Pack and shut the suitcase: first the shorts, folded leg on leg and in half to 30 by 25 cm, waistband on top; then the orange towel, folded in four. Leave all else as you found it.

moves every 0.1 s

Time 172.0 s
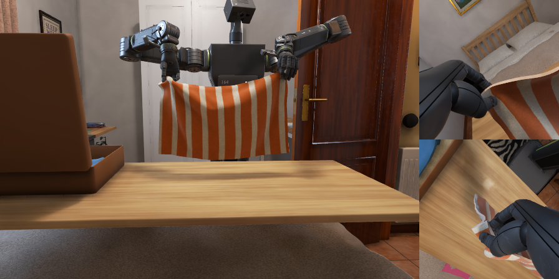C509 R460489508503557418506582557000t519542600i516553606m505547605r490543603l477544592e411453584 L564486512484594469497531595000t513460602i517449606m503450605r489457603l477455592e638433576

hold
hold
hold
hold
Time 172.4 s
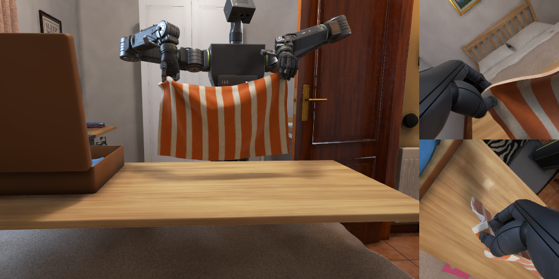C509 R460489508503557418506582557000t519542600i516553606m505547605r490543603l477544592e411453584 L564486512484594469497531595000t513460602i517449606m503450605r489457603l477455592e638433576

R500506501 L502507501
R498513501500499501500e500499500 L503513501501499499500
R497519501e500498501 L505520501502499498500
R496522500500498502500 L505523500502499497500
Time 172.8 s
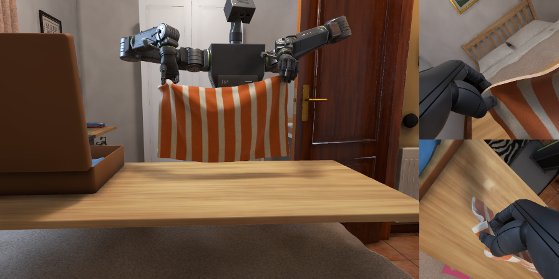C509 R459492507503557418505582557000t519542600i516553606m505547605r490543603l477544592e411453584 L565489511485594470496530595000t513461602i517449606m503450605r489457603l477455592e638434575

R496523500500498502500 L505525500503499497500
R497524499500498503500 L505525499503499497500
R498524497 L504525498503499497500
R500523492 L503524495502499497500e493505491
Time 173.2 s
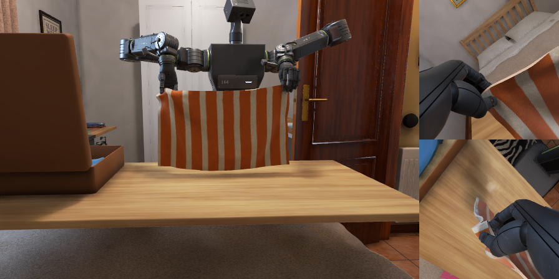C509 R458500507503557418502582557000t519542600i516553606m505547605r490543603l477544592e411454584 L566498511489596473496527596000t513461602i517449606m503450605r489457603l477455592e637438572

R501521484 L502522487e491505489
R501519476 L502521478e490506488
R502518471 L502520471e491508488
R502517468 L502519468e488509487
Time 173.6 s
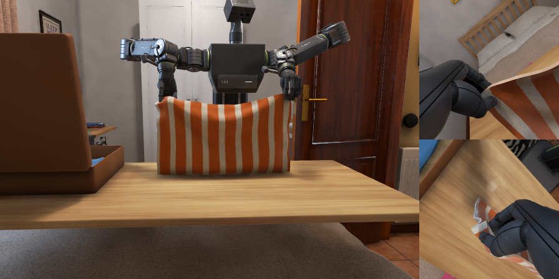C509 R458507499503557418502582558000t519542600i516553606m505547605r490543603l477544592e414454578 L567505504491596474496526597000t513461602i517449606m503451605r489457603l477455592e634441568

R503516468 L503517467e487509487
R502514468 L503515467e486508487
R502514468 L503514466
R502513467 L502514466
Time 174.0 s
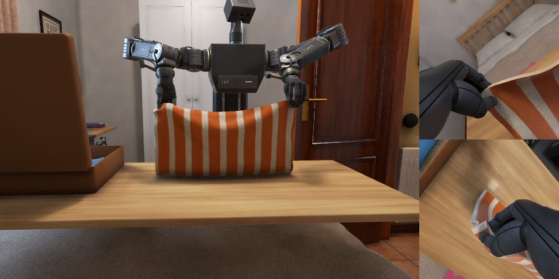C509 R459512488503558418502582558000t519542600i516553606m505547605r490543603l477544592e419455570 L568510493491596474496525597000t513461602i517449606m503451605r489457603l477455592e630444563

R503515469 L502515468
R503516470500500501500 L502516470
R502517473501500501500 L502518472
R502518475502500500500 L502519474e483511488
